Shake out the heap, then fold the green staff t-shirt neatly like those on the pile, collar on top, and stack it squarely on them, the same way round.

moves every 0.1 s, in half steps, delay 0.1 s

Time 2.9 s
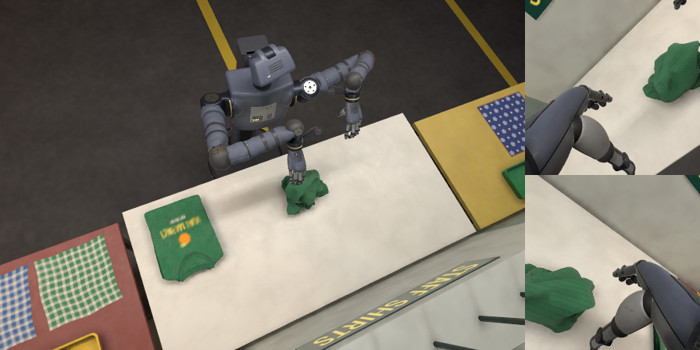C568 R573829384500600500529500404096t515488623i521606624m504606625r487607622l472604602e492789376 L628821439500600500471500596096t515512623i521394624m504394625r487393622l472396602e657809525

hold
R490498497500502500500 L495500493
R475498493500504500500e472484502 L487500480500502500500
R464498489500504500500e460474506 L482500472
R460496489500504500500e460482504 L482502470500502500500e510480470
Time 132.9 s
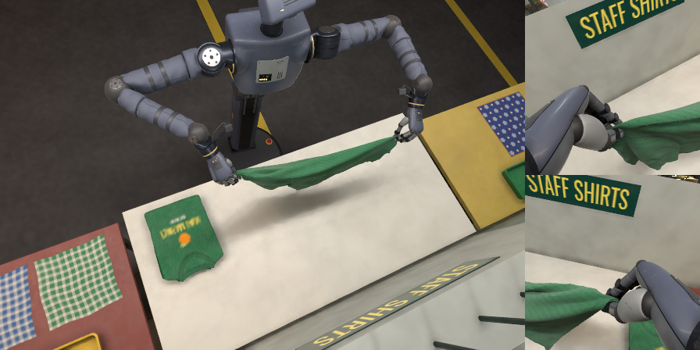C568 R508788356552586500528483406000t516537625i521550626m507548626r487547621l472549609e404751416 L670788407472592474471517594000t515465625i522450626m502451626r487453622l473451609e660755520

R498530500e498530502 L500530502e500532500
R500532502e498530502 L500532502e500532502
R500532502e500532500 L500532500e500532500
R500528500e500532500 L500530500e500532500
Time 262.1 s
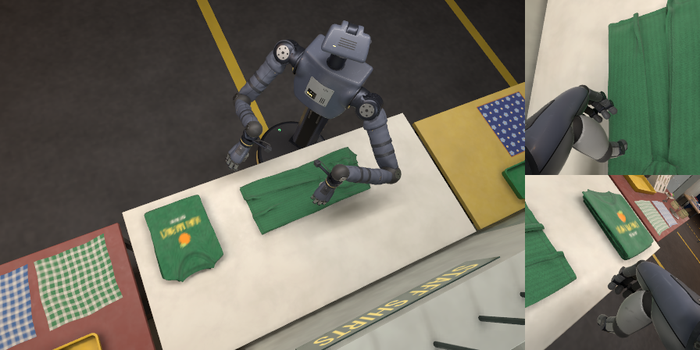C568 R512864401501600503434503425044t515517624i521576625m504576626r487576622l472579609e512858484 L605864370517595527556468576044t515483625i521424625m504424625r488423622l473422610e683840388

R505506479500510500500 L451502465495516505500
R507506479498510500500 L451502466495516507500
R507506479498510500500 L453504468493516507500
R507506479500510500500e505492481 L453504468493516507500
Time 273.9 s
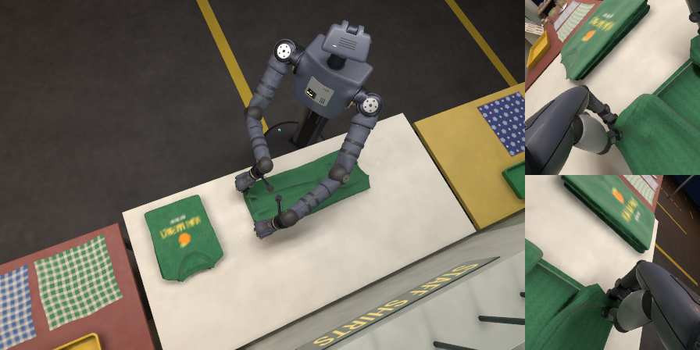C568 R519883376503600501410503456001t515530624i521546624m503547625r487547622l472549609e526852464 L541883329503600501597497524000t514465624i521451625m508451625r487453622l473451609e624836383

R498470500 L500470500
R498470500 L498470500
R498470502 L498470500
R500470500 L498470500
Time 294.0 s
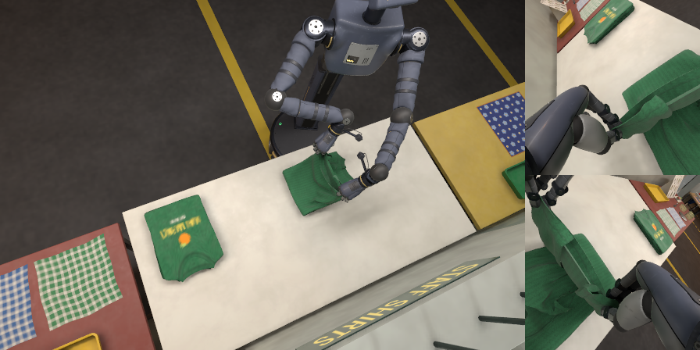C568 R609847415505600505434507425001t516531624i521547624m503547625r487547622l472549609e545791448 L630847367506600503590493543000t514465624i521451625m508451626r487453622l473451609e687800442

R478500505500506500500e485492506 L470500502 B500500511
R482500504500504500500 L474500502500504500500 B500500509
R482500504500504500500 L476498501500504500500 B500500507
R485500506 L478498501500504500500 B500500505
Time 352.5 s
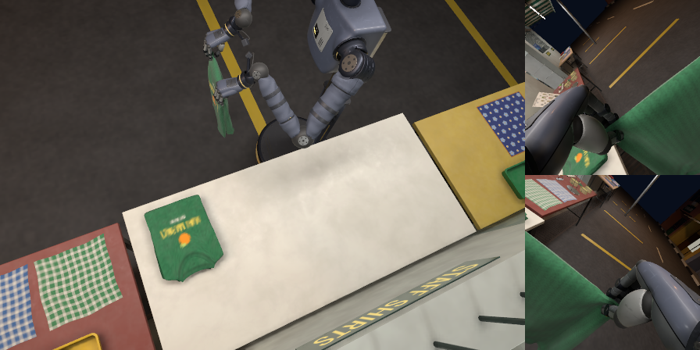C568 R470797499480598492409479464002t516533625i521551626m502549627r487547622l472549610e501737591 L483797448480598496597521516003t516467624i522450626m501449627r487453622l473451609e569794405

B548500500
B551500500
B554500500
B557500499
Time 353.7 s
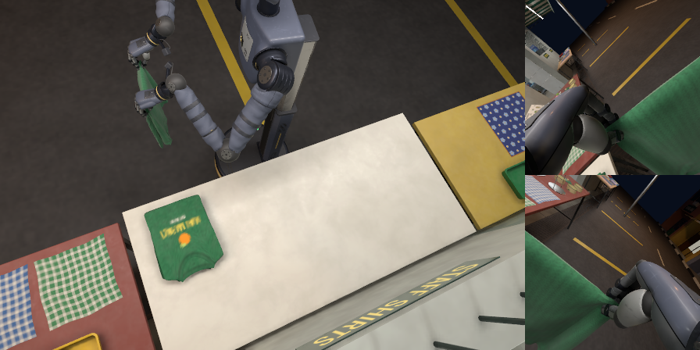C568 R388797477481598492409479464002t516533625i521551626m502549627r487547622l472549610e424737570 L401797426480598496597521516003t516467624i522450626m501449627r487453622l473451609e491794385

B571500499
B571500499
B571500500
B570500500
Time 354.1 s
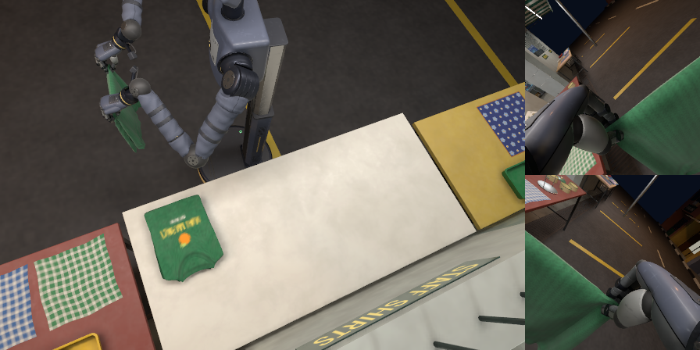C568 R361797470481598492409479464002t516533625i521551626m502549627r487547622l472549610e393737562 L374797420480598496597521515003t516467624i522450626m501449627r487453622l473451609e460794377

B569500500
B568500500
B567500500
B566500499
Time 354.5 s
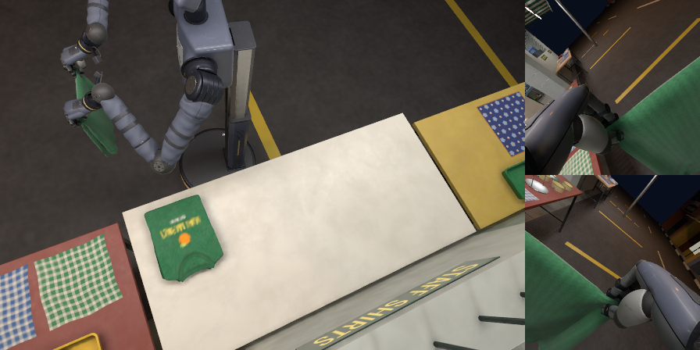C568 R332797462481598492409479465002t516533625i521551626m502549627r487547622l472549610e364737554 L345797412480598496597521515003t516467624i522450626m501449627r487453622l473451609e431794369

B564500499
B561500500
B559500500
B557500500
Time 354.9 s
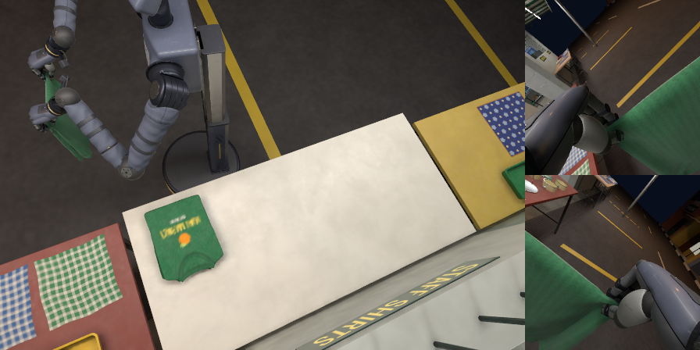C568 R305797455481598493409479465002t516533625i521551626m502549627r487547622l472549610e338737547 L318797405480598497597520515003t516467624i522450626m501449627r487453622l473451609e404794362

B554500500
B550500500
B547500500
B543500500
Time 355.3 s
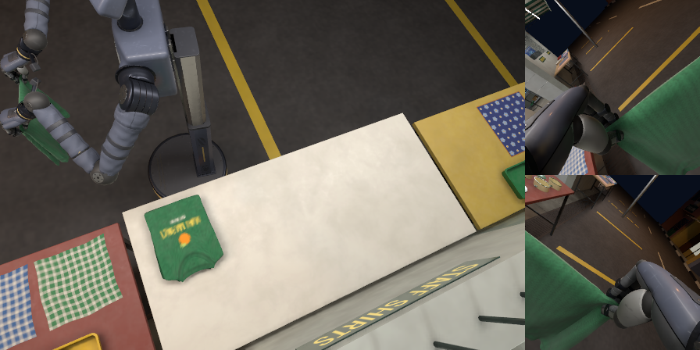C568 R283797450481598493409479465002t516533625i521551626m502549627r487547622l472549610e316737542 L296797399480598497597520515003t516467624i522450626m501449627r487453622l473451609e382794356

B540500500
B536500500
B532500500
B528500500
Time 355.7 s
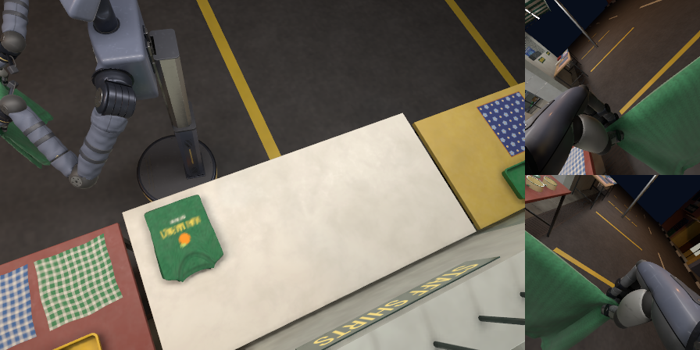C568 R267797445481598493409479465002t516533625i521551626m502549627r487547622l472549610e300737537 L280797395480598497597520515003t516467624i522450626m501449627r487453622l473451609e366794352

B524500500
B519500500
B514500500
B510500500
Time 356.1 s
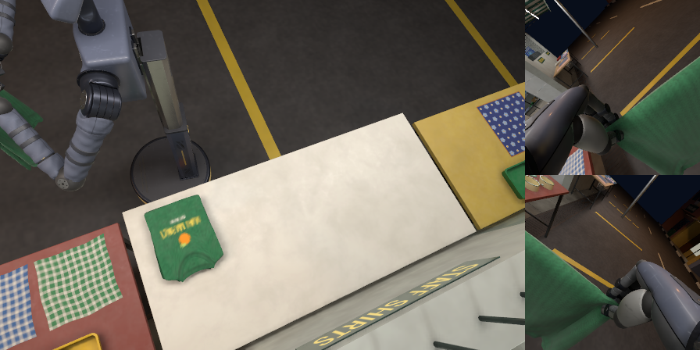C568 R258798443481598493409479465002t516533625i521551626m502549627r487547622l472549610e291737535 L271798393480598497597520515003t516467624i522450626m501449627r487453622l473451609e358794350

B506500500
hold
B500500505
B500500511
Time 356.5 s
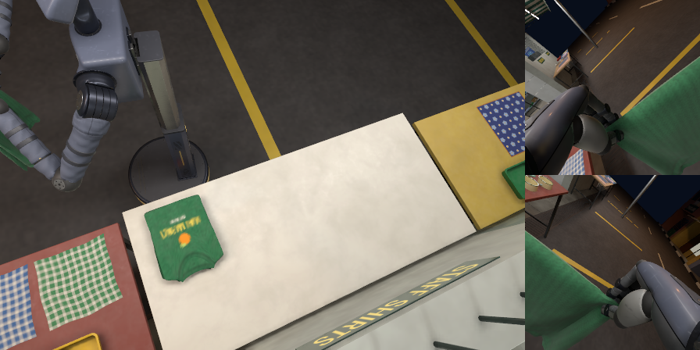C568 R257797442481598492409479464002t516533625i521551626m502549627r487547622l472549610e290737534 L271797392480598496597521516003t516467624i522450626m501449627r487453622l473451609e357794349

B500500518
B500500524
R499500496 L499500496 B500500530
B500500535
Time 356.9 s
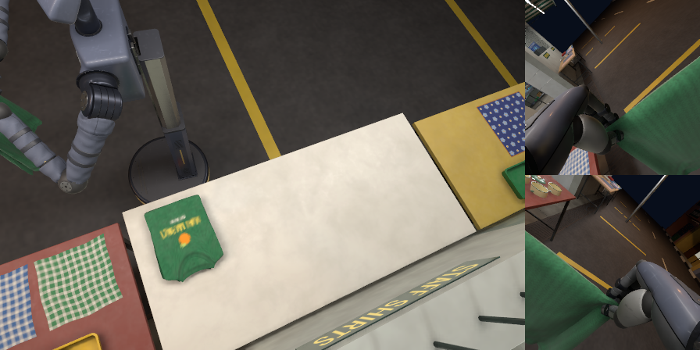C568 R258797431481598491412479457002t516533625i521551626m502549627r487547622l472549610e284737527 L276797382480598495595521524003t516467624i522450626m501449627r487453622l473451609e364794347

B500500541
B500500546
B500500551
R502500498 L502500498 B500500556
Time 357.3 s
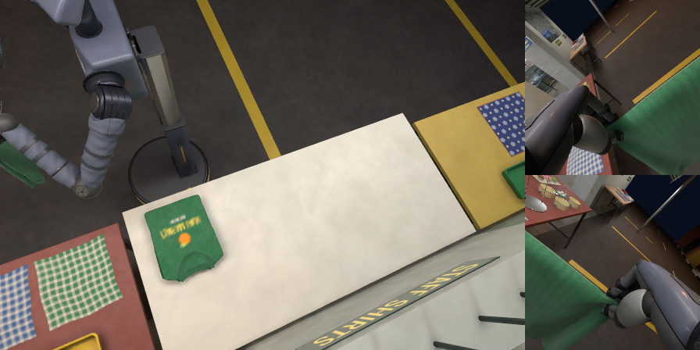C568 R262797414483598488418479446002t516533625i521551626m502549627r487547622l472549610e275737510 L286797367481598492591521535003t515467624i522450626m501449627r487453622l473451609e379794343

B500500561
B500500565
R502498500 B500500569
B500500572
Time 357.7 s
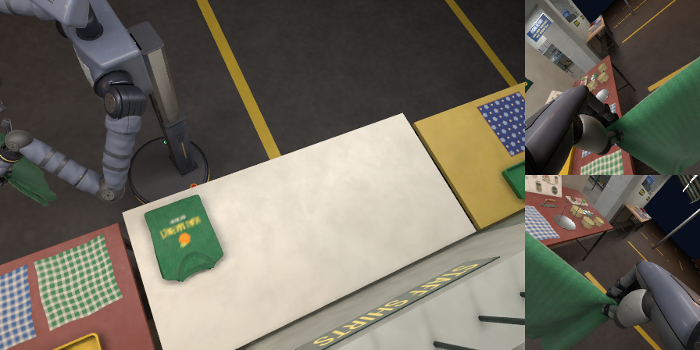C568 R275798384486598485433479429002t517533625i521551626m502549627r487547622l472549610e266737484 L308797344483598488581521555003t515468624i522450626m501449627r487453622l473451609e401794341

B500500575
R502498500 B500500577
B500500580
L504498499 B500500582
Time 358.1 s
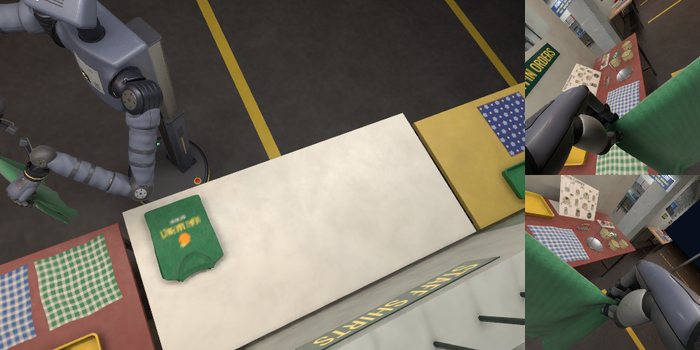C568 R292797360489598482449479417002t517533625i521551626m503549627r487547622l472549610e262737452 L333797328486598485568521571003t514468624i522450626m501449627r487452622l473451609e427794346

B500500583
B500500583
B499500584
B499500584
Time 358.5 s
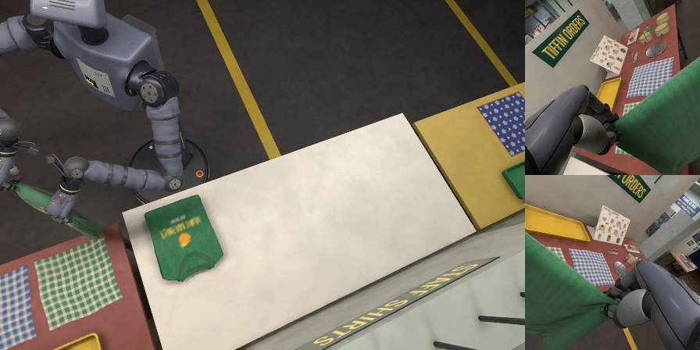C568 R323797333495598480475479405001t518534625i521551626m503549627r487547622l472549610e266737418 L372797315491598482545521587003t513468624i522450626m501449627r487452622l473451609e454794357

B500500583
B501500581
B500500580
L498500500 B500500578
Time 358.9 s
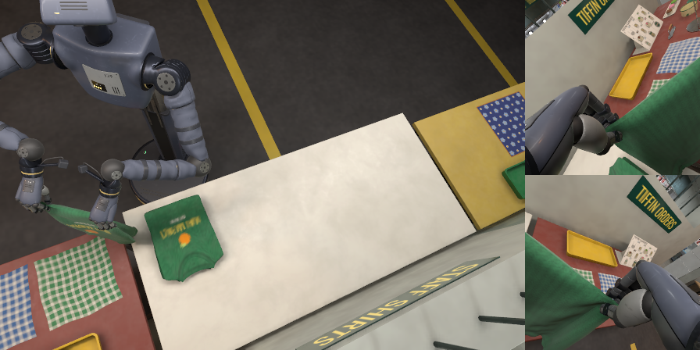C568 R351797320499598479496479402001t518534625i521551626m503549627r487547622l472549610e279737386 L402797312495598480525521595003t513468624i522450626m501449627r487452622l473451609e476794374

B500500576
B500500572
B500500569
B500500565
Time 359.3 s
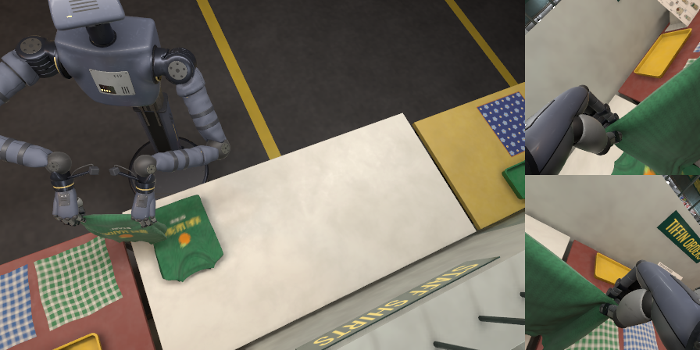C568 R382797313504598480518479404001t519534625i521551626m503548627r487547622l472549610e297737362 L433797317500598479503521598003t512468624i522450626m501449627r487452622l473451609e491794394

B500500561
B500500556
B500500551
B500500546
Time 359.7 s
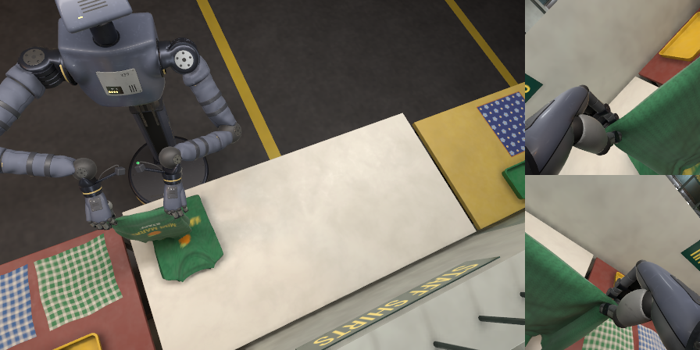C568 R409797313508598481536479409001t519534625i521551626m503548626r487547622l472549610e314737345 L459797327504598480484521596003t512468624i522450626m501449627r487452622l473451609e500794411

R496498501 B500500541
B500500536
L498500500 B500500530
R498500500 B500500523
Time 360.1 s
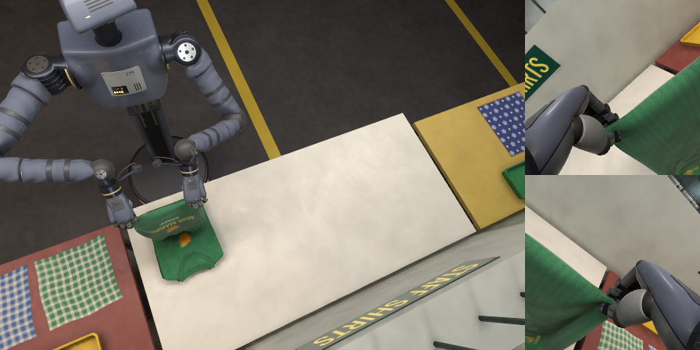C568 R422797314509598481545479413001t519534625i521551626m503548626r487547622l472549610e327737337 L471797333506598480475521594003t512468624i522450626m501449627r487451622l473451609e504794423

L498498500 B500500517
R496500501 L496498499 B500500511
B500500505
hold
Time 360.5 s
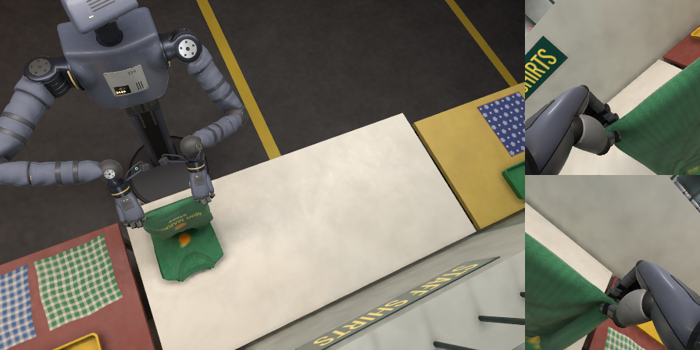C568 R427797315510598482548479415001t519534625i521551626m503548626r487547622l472549610e331737334 L475797336506598480471521593003t512468624i522450626m501449627r487451622l473451609e505794427

hold
hold
hold
hold
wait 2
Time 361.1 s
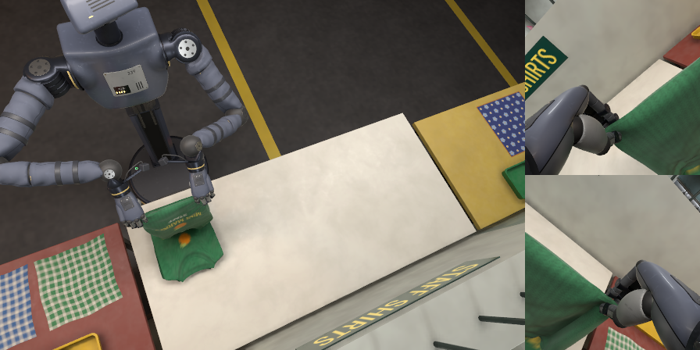C568 R426797315510598482548479415001t519534625i521551626m503548626r487547622l472549610e331737334 L474797336506598480471521593003t512468624i522450626m501449627r487451622l473451609e505794427

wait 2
R503500492 L503500494
R508500483500502500500 L508500485
R511498476 L511498476
R510498472 L512498472
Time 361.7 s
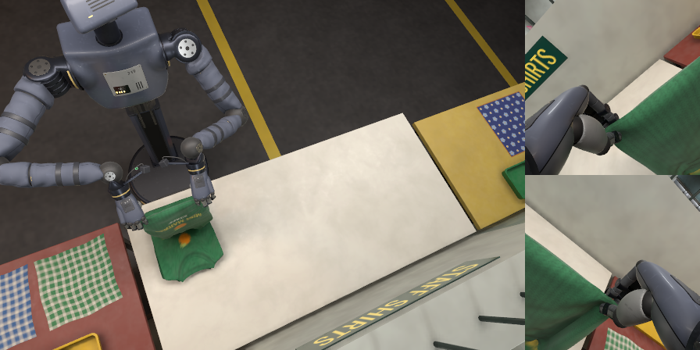C568 R428797311510598482547479414001t519534625i521551626m503548626r488547622l472549610e332737334 L476797332506598480471521594003t512468624i522450626m501449627r487451622l473451609e504793425

R514500468 L514500470
R515500466500498500500 L516500468
R515498464 L517498463
R517498459502500500500e516490496 L517498459500500502500
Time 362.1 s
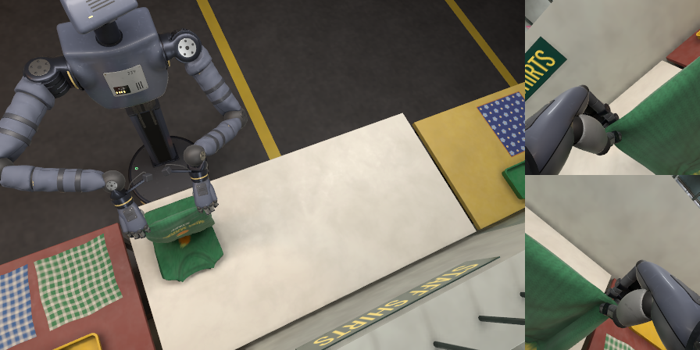C568 R431797303510598482548480415001t519534625i521551626m503548626r488547622l472549610e335738333 L479797324506598481471520594003t512468624i522450626m501449627r487451622l473451609e504791421

R518498455 L518498457
R520498453500500500500 L520498455500498500500
R520498453 L520498453
R517498451 L517500451500500500500
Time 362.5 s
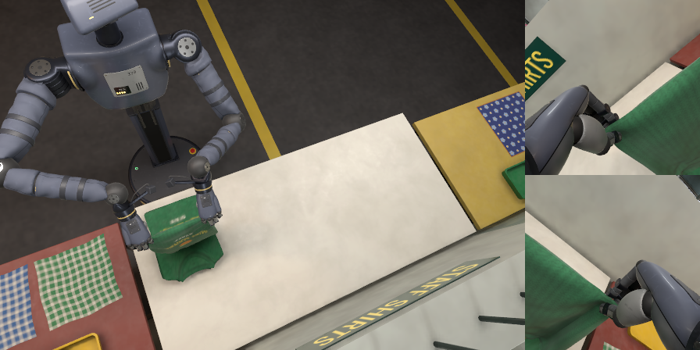C568 R435797294510598483548481414001t519534625i521551626m503548626r488547622l472549610e340737333 L483797315506598481471519594003t512468624i522450626m501449627r487451622l473451609e502789414

R517498451500500500500 L519498451500500500500
R521500451e532496498 L521498451e492472469
R521500449500500500500 L521498451
R521500451 L522500453500500500500
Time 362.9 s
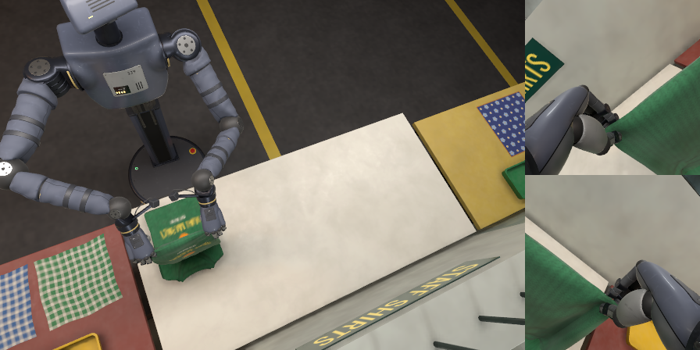C568 R440797281509598484548481414001t519534625i521551626m503548626r488547622l472549610e346736332 L488797302506598482471519594003t512468624i522450626m501449627r487451622l473451609e500783407

R520500453500498500500 L520500453
R518496453 L518498453500498500500
R516496455500500500500 L518498457
R517498459 L518498459
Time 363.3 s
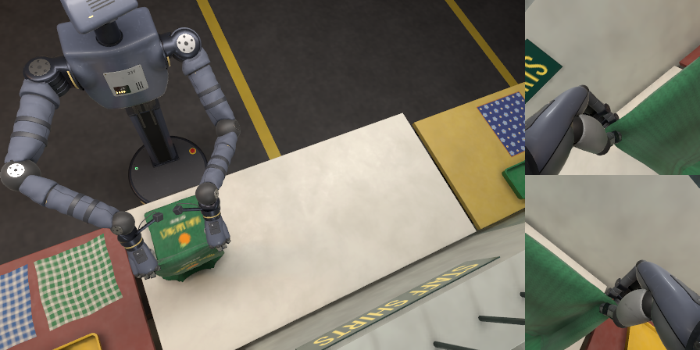C568 R444797272509598484549482415001t519534625i521551626m503548626r488547622l472549610e354738332 L491797293505598483470518594003t512468624i522450625m501449627r487451622l473451609e496778400

R517498461500500500500 L517498463500500500500
R515498464e537498503 L516498468
R514500468 L512498470
R512498472 L512498472
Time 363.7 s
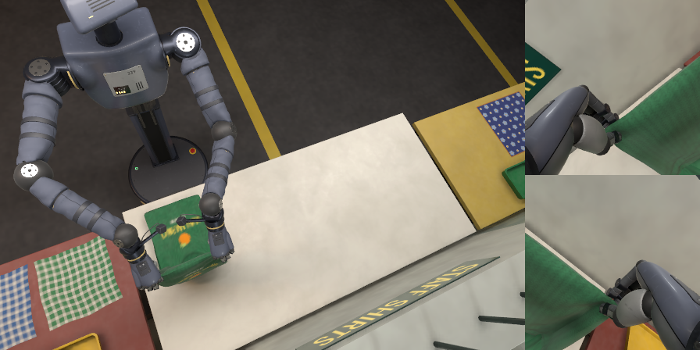C568 R447797263509598485549482415001t519534625i521551626m503548626r488547622l472549610e362738332 L495797284505598483470517594003t512468624i522450625m501449627r487451622l473451609e493772394

R509498479500500500500 L509498477
R506498483 L508498483500498500500
R503498490 L503498492
hold
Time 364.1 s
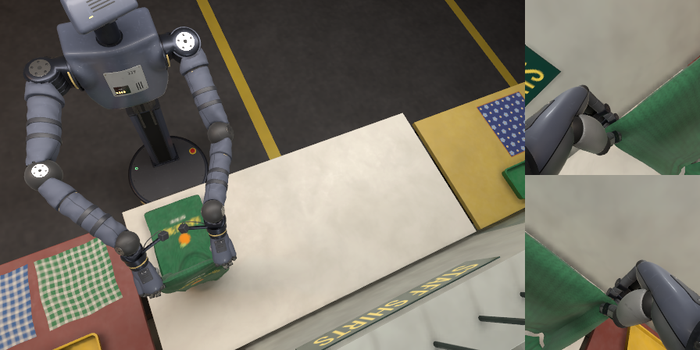C568 R448797259509598485549483415001t519534625i521551626m503548626r488547622l472549610e367740333 L496797281505599484470517594003t512468624i522450625m501449627r487451622l473451609e490768391

R500498502
L500498502
hold
hold
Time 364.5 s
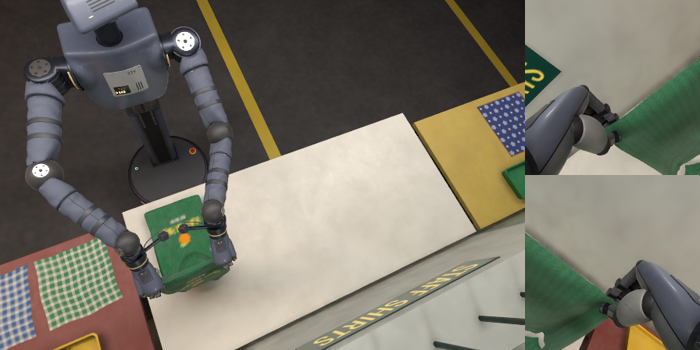C568 R449797260509598485549482415001t519534625i521551626m503548626r488547622l472549610e367740333 L496797281505598483470517594003t511468624i522450625m501449627r487451622l473451609e491769391

L502498500
R502498500
hold
L500498502
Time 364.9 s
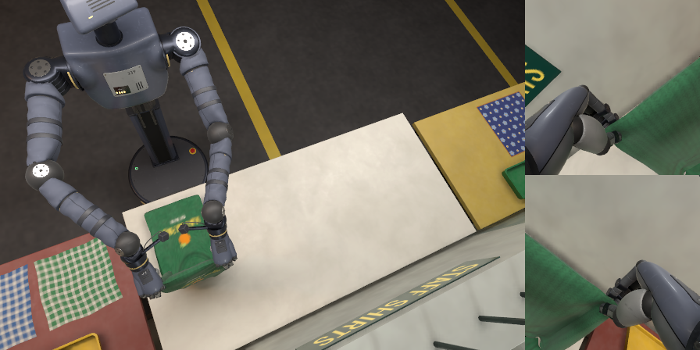C568 R449797259509598485549482415001t519534625i521551626m503548626r488547622l472549610e367740333 L497797281505598483470517594003t511468624i522450625m501449627r487451622l473451609e491768391

hold
hold
hold
hold
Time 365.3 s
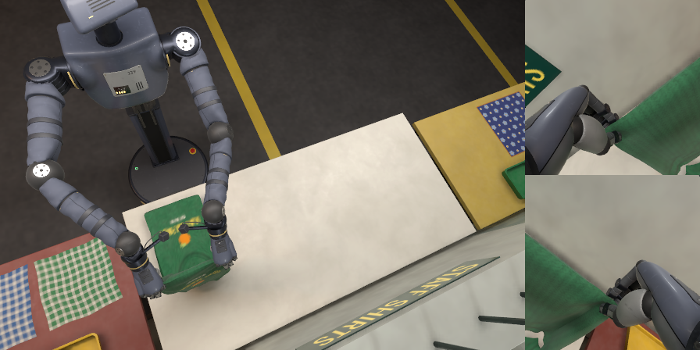C568 R449797259509598485549482415001t519534625i521551626m503548626r488547622l472549610e367740333 L497797281505598483470517594003t511468624i522450625m501449627r487451622l473451609e491768391

hold
hold
hold
hold
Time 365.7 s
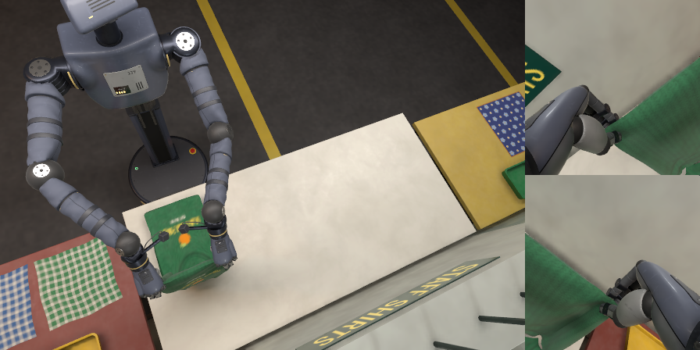C568 R449797259509598485549482415001t519534625i521551626m503548626r488547622l472549610e367740333 L497797281505598483470517594003t512468624i522450625m501449627r487451622l473451609e491768391

hold
hold
hold
hold
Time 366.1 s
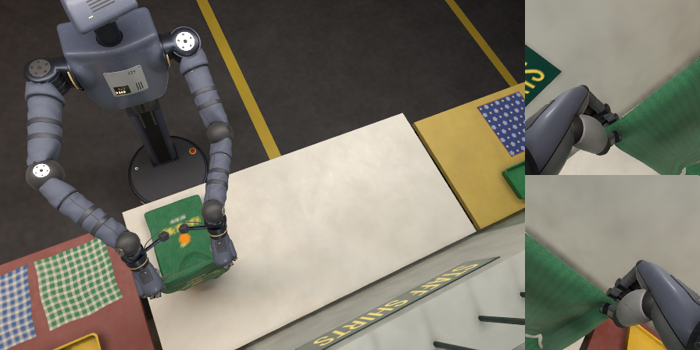C568 R449797259509598485549482415001t519534625i521551626m503548626r488547622l472549610e367740333 L497797281505598483470517594003t512468624i522450625m501449627r487451622l473451609e491768391

hold
hold
R507506489491500495500 L507506491492500497500
R515512478485498492500 L516512482483498494500
R517518477482498490500 L518518481481498493500
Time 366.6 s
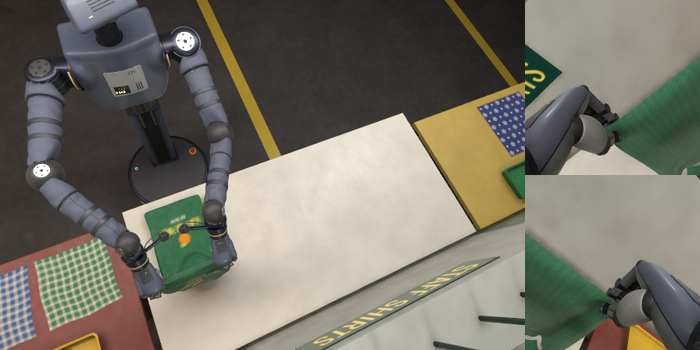C568 R450798257512597479549476416001t519534625i521552626m503548626r488547622l472549610e369742333 L498798278507597477470524592003t511468624i522450626m501449627r487451622l473451609e490770391

R517518477482498488500 L518518483481498493500
R516518482482498490500 L516520486481498493500
R512520484484498490500 L512520488483498494500
R508520487487498492500 L509518491485498496500
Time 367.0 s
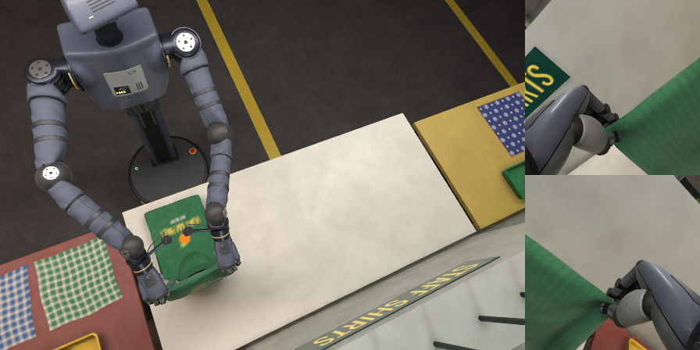C568 R454802252518593469548464420001t519534625i521552626m503548626r488547622l472549610e371748335 L502802275512593466470536588003t512467624i522450626m501449627r487451622l473451609e490774393

R507522491491498493500 L505520493489498495500
R503522495494500497500 L504524497494498497500
R500524498496500499500 L500524500496500499500
R499526504 L497526505498500500500
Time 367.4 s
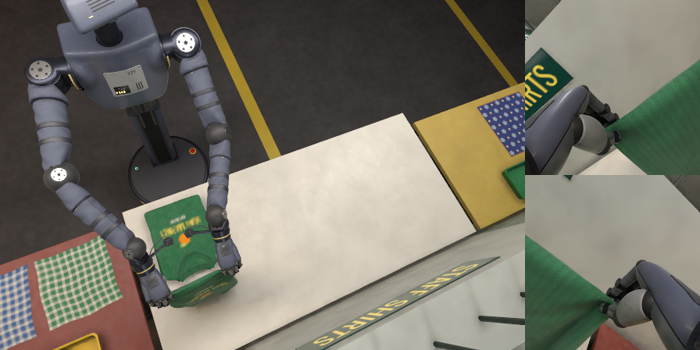C568 R455808250522590463547457423001t519534625i521552626m503548626r488547622l472549610e373753336 L503808273515590459470543585003t512467624i522450626m501449627r487451622l473451609e488776394

R495526509 L495528511
R492528515 L492528515
R489528520502500502500 L491528519502500500500
R489526520e482508499 L491526521
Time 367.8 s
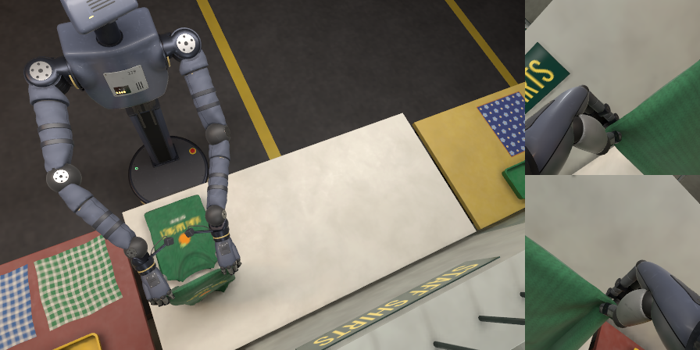C568 R454813253522590463548457423001t519534625i521552626m503548626r488547622l472549610e371757337 L502814275514590459470543585003t512467624i522450626m501449627r487451622l473451609e488781397

R489524522e479508497 L489522522502500502500
R487522524502500500500 L489520526e511520523
R486520526 L488520528
R486518530502500502500 L486518530502500500500
